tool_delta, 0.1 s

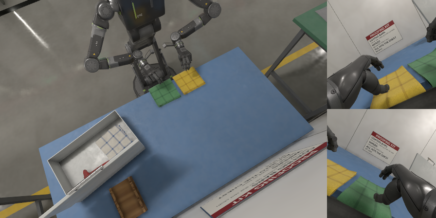R -99 1091 657, 48 72 -50, 36 -68 -64, 53, tips 15 13 124, 23 81 125, 6 81 125, -10 40 66, -21 39 59. L 82 1091 756, 17 72 -67, -36 68 64, 53, tips 14 -13 125, 24 -81 125, 6 -81 126, -10 -40 66, -21 -39 59. Base. Camera 2019, -6 92 38, 100 6 0

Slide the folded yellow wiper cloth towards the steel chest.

R499472506496500499496t500503500i500498500m500498500r500500499l501500500 L499527505504500501498t501497499i500501500m500502499r500499499l500500500
